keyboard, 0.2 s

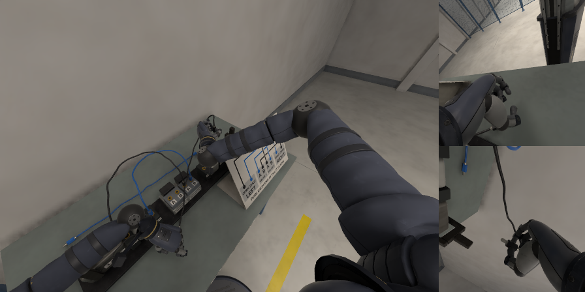R -16 450 564, 55 13 82, -83 8 55, 2, tips 19 34 106, 19 58 107, 7 45 63, -10 43 56, -22 41 51. L -167 682 129, -3 99 -14, -99 0 15, 16, tips 17 -25 106, 17 -69 107, 7 -44 74, -10 -40 66, -21 -39 59. Base. Camera 746, 0 71 70, 100 0 0

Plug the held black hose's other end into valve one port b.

R> a4 f7 e1 x2 L> a1 w7 q1
